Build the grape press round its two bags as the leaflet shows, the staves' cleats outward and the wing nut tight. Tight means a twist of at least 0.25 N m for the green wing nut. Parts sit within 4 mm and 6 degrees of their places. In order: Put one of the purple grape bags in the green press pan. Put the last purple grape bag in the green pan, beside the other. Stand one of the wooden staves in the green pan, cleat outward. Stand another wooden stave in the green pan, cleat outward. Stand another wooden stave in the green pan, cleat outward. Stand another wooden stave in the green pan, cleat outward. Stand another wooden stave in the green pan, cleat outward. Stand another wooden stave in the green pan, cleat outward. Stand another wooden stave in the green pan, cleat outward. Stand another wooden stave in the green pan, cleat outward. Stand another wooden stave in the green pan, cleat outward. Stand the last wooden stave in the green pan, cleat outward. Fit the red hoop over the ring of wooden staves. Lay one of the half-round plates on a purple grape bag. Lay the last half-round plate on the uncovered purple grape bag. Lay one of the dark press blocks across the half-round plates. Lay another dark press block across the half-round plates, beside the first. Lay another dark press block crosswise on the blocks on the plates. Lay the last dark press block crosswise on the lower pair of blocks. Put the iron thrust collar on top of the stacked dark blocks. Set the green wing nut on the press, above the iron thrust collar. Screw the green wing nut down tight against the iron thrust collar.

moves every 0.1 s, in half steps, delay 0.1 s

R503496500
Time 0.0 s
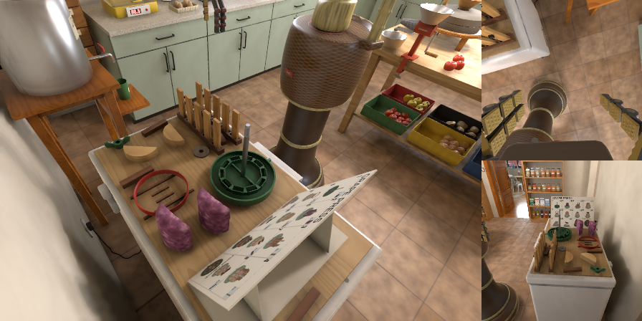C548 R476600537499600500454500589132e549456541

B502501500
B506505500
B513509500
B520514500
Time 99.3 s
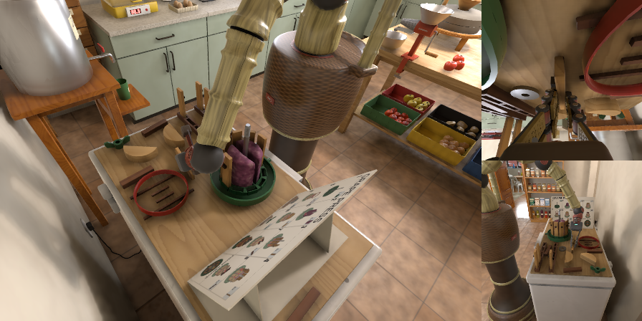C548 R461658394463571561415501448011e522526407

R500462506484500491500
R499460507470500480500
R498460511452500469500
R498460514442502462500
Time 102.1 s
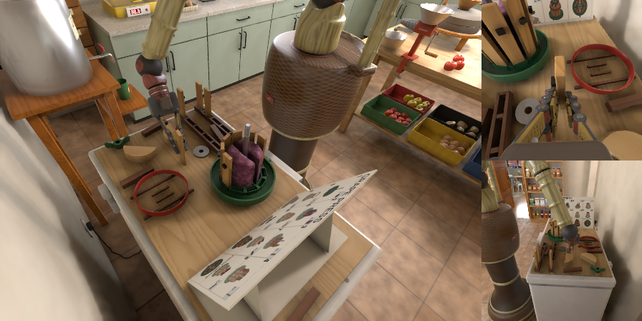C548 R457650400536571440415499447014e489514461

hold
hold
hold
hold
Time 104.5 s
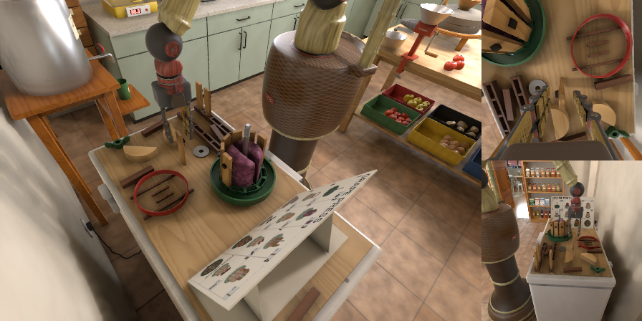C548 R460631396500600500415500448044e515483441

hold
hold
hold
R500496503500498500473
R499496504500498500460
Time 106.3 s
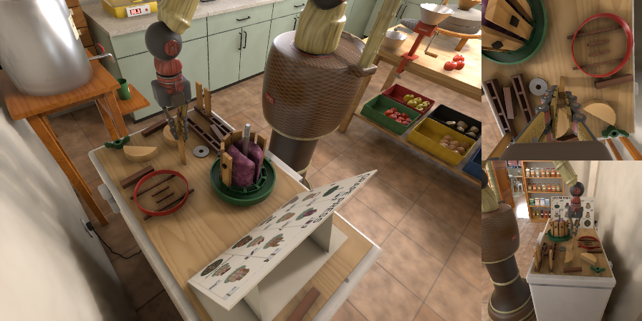C548 R460630397500600500415500447011e515482441

R515458487500522500500
R531466466501550499500
R546466445500576500500
R560468427500596500500
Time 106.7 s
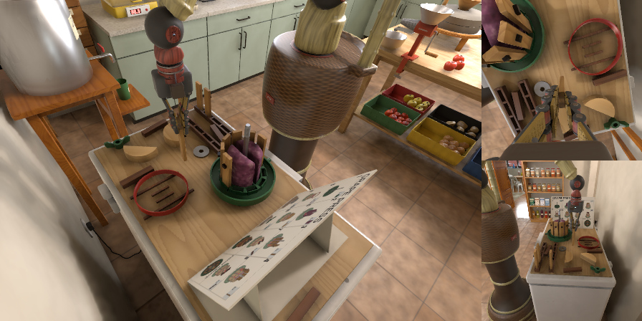C548 R463622394500600500408500461011e519477441

R568468421500606500500
R568468418500610500500
R566468417500612500500
R569470417499612499500
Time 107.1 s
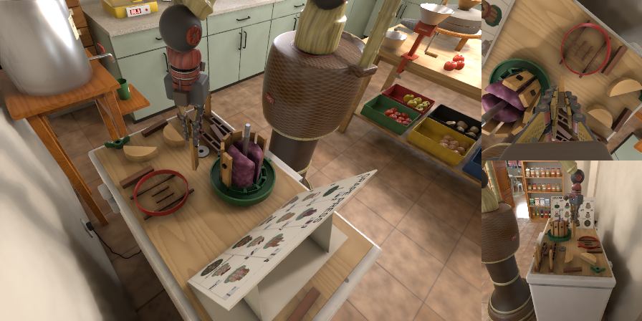C548 R475616377499600501405499531011e527475435

R574472421497612500500
R580478441497610500500
R584484466499606501500
R585502497499602499500
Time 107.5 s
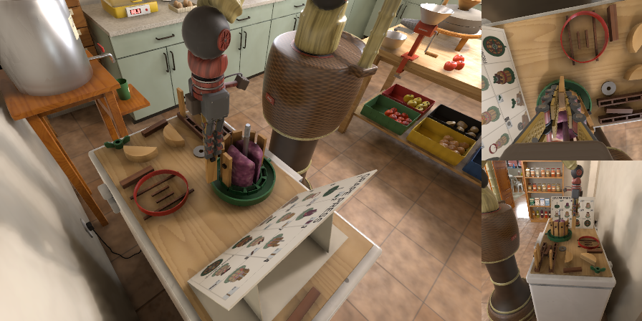C548 R490611361499600500453499588011e536474429

R578520516499592499500
R560530523499570499500
R539526517500544500500
R517514511500522500500
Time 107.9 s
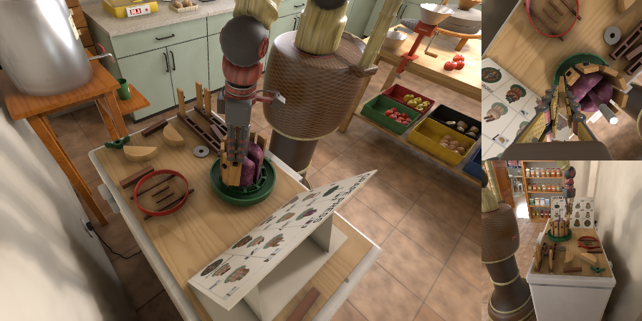C548 R505615362500600500514500599011e542472429

hold
hold
hold
hold
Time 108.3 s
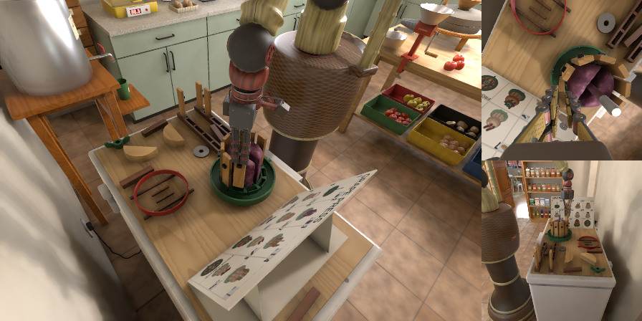C548 R507617363500600500523500597011e543473428

hold
hold
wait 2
R500506506499500499500
R500518506497500497500
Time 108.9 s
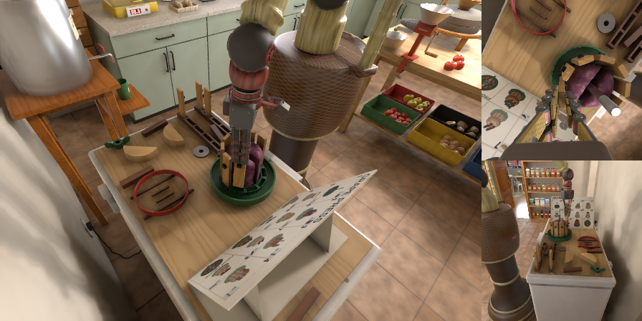C548 R507617363500600500523500597011e543473428

R500526506
R500524503
R500524503499500501500
R502524504499500501515
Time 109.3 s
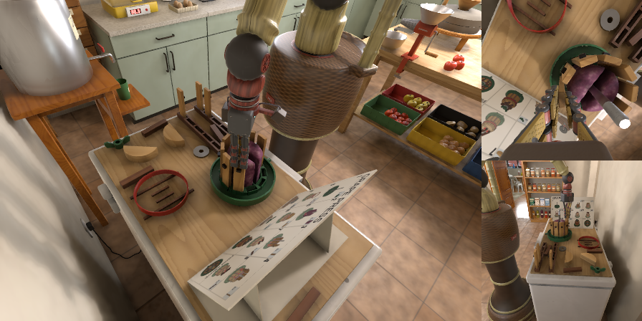C548 R507622363501600499523501597011e541475427

R502514504
hold
R502498504
hold
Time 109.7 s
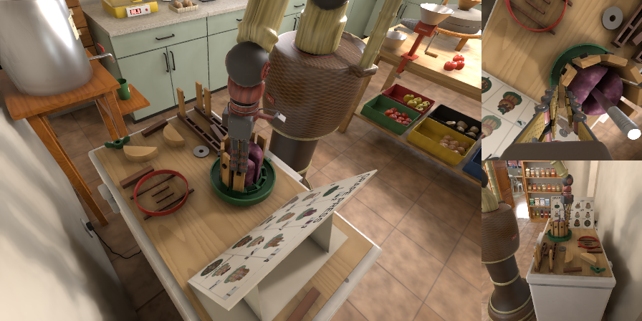C548 R507625363500600499523501597015e541477425

hold
hold
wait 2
R500476503
R499458504500498500508
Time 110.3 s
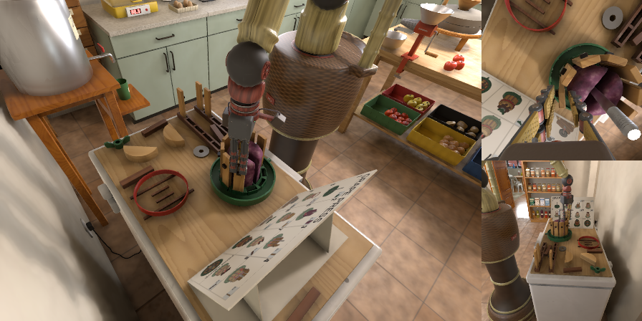C548 R507626363500600499523501597026e541477425

R495444512500492500500
R490450529500482500500
R471458555500460500500
R455468584500438500500
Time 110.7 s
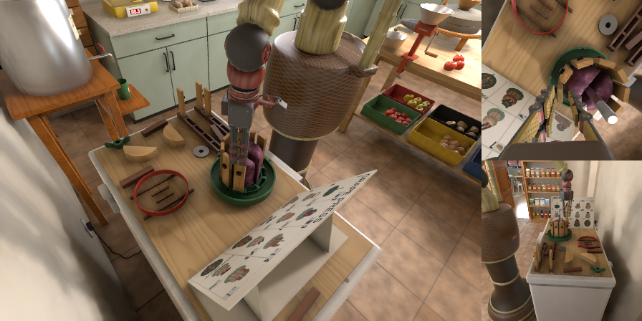C548 R506616367500600498515502599027e542470433

R444480607500420500500
R442490618501412501500
R446498625501408501500
R451502626501406501500
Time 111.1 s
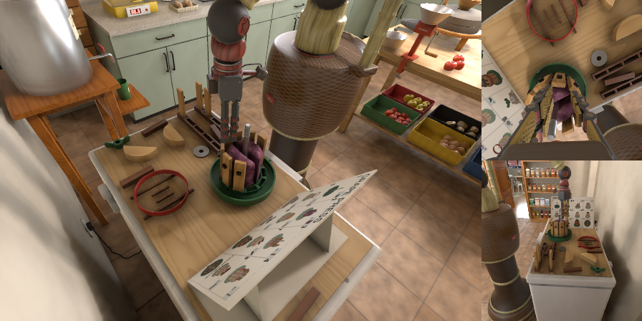C548 R496613385501600498467502595034e539466442

R459506629501404501500
R469510633501404501500
R474512634501406501500
R475512635503406503500
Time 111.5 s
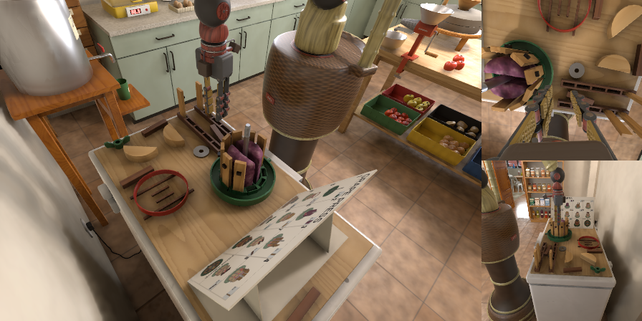C548 R487614410501600498416502555034e536463454

R475514635503404503500
R474514634501404501500
R472516633501406501500
R472516627501410501500
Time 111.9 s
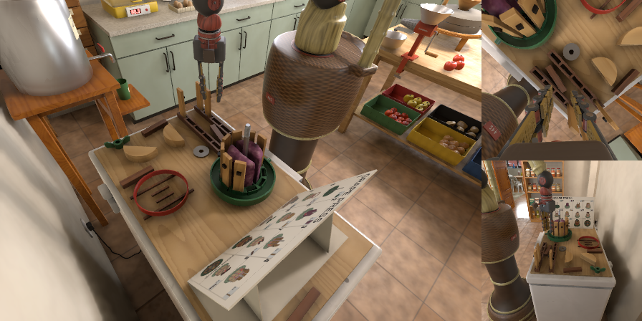C548 R481618440501600499401501483034e532462469

R477516610501422501500
R482518587503440503500
R489528553503464503500
R497536524504482501500
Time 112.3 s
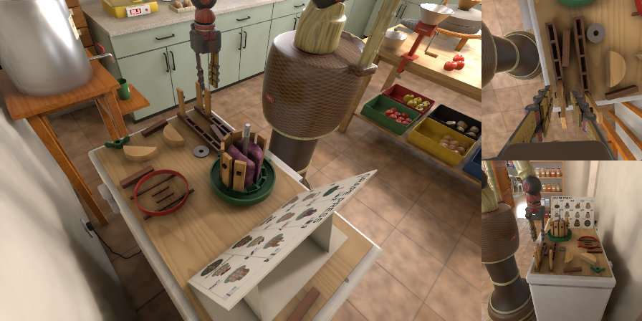C548 R476621459500600499419499441034e528463475

R500542506
R501538501501498501500
R503524500
hold
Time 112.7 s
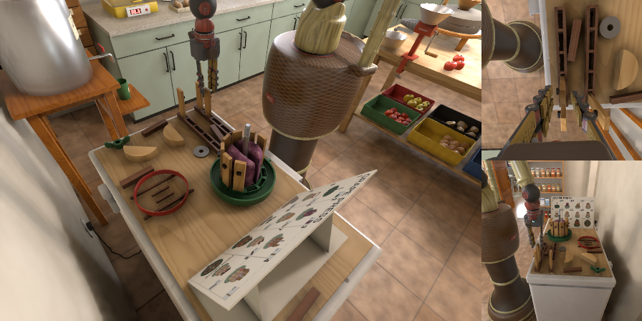C548 R476630462501600500424500435034e522468475

R503498503
hold
R501498501
hold
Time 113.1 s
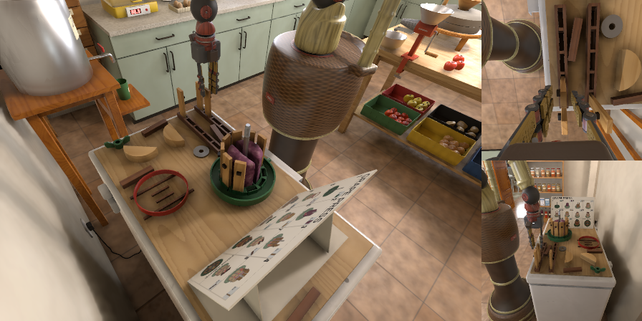C548 R476631462500600500424500435034e522468475

hold
R500498500
hold
R501498499
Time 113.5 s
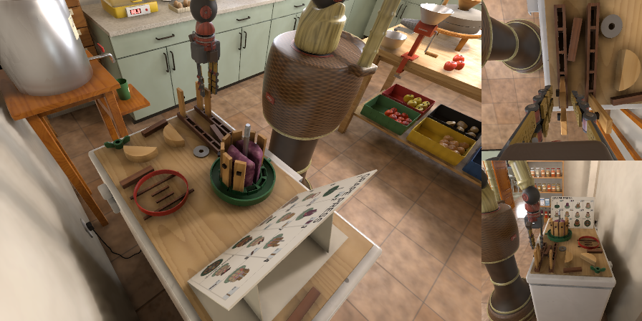C548 R476631462500600500424500435034e521468475

hold
hold
hold
R500496503500500500483
R499496504500502500466
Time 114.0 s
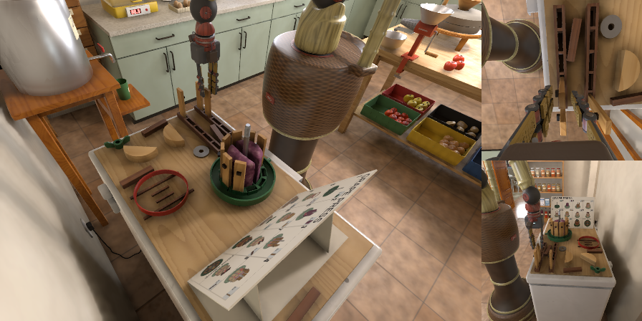C548 R476631462500600500424500435034e521469475

R499498504
hold
hold
hold
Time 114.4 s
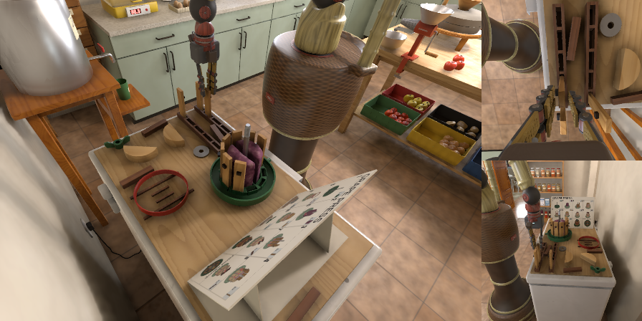C548 R475631462500600500424500435017e521469475

hold
hold
hold
R501492501
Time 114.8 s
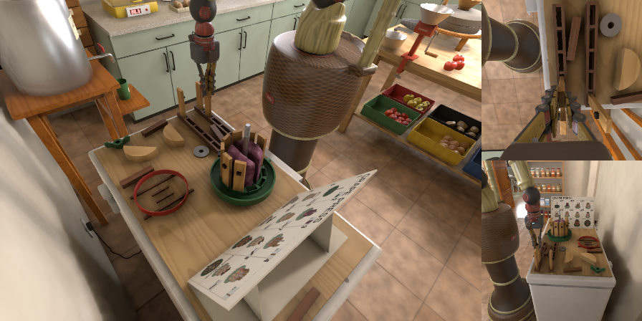C548 R475631462500600500424500435011e521469475

R501476501
R503458500
R508450491500506500500
R518448478500514500500
